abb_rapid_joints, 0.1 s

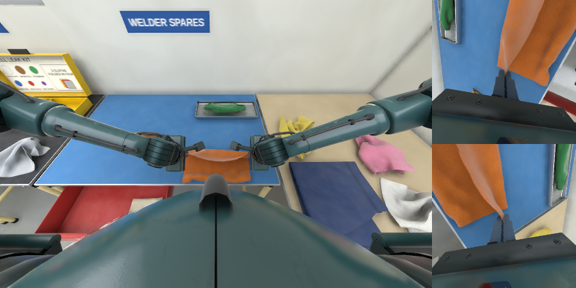R joints 94 37 -126 127 35 -68 20, 425 -138 876, 55 1 -84, 84 0 55, 2. L joints 92 37 -123 128 34 -68 19, 417 119 883, 55 -7 -84, -84 0 -55, 2. Torso joints 416. Base. Head 0 52. Camera 105 0 1338, 62 0 -78, 0 -100 0
T_ROB_R: MoveAbsJ [94.0,36.6,-125.9,126.6,35.0,-68.2,19.6], vmax, fine, tool0;
T_ROB_R: g_MoveTo 1.8;
T_ROB_L: MoveAbsJ [92.2,37.2,-122.6,128.2,34.5,-67.7,18.6], vmax, fine, tool0;
T_ROB_L: g_MoveTo 1.9;
Set_torso [416.5];
Set_base [0.0,0.0,0.0];
Set_head [0.0,51.5];

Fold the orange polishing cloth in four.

T_ROB_R: MoveAbsJ [89.1,36.4,-127.1,130.3,25.1,-74.3,25.3], vmax, fine, tool0;
T_ROB_R: g_MoveTo 0.0;
T_ROB_L: MoveAbsJ [87.6,36.8,-124.7,132.1,24.0,-73.7,24.5], vmax, fine, tool0;
T_ROB_L: g_MoveTo 0.0;
Set_torso [415.4];
